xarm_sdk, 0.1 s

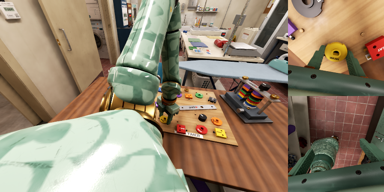R 444 -281 175, 0 0 -100, 0 -100 0, 110. L 251 447 23, -1 0 -100, 41 -91 0, 51. Base. Head 83 38. Camera 97 86 475, 9 78 -62, 99 -12 0
right.set_servo_cartesian([444.3, -281.0, 174.7, 180.0, 0.0, 0.0])
right.set_gripper_position(850)
left.set_servo_cartesian([251.2, 447.1, 23.4, -180.0, 0.7, 23.9])
left.set_gripper_position(392)
base.move(0.0, 0.0, 0.0)
head.move(83.2, 38.4)

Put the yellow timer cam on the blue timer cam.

right.set_servo_cartesian([444.4, -281.0, 174.7, 180.0, 0.0, 0.0])
left.set_servo_cartesian([251.5, 447.0, 24.4, -179.9, 0.6, 23.9])
left.set_gripper_position(362)
base.move(0.0, 0.1, 0.0)
head.move(83.1, 38.4)
